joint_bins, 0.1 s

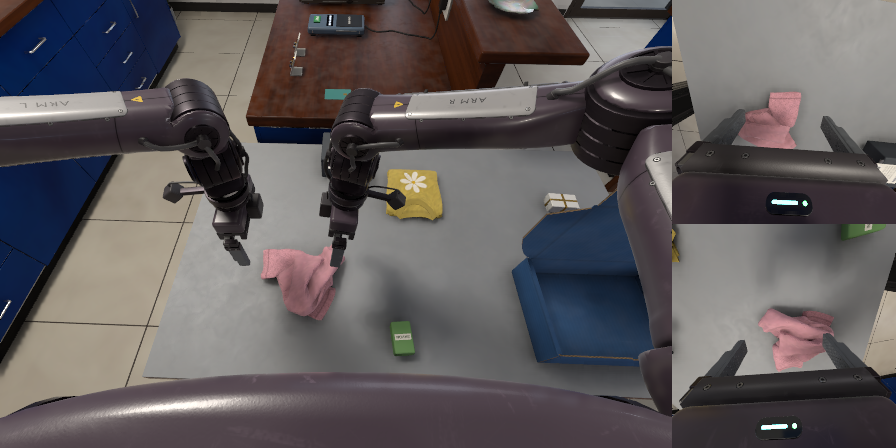R joints 92 15 -111 88 -65 10 79, 457 -4 136, -9 12 -99, -99 9 10, 110. L joints 97 42 -111 107 -72 0 64, 450 176 162, 0 0 -100, 100 0 0, 110. Torso joints 830. Base. Head 0 57. Camera 127 1 707, 54 0 -84, 0 -100 0

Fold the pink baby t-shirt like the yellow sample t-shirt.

133 125 123 127 129 127 126 255 128 128 128 128 128 128 128 255 128 128 128 128 128 128
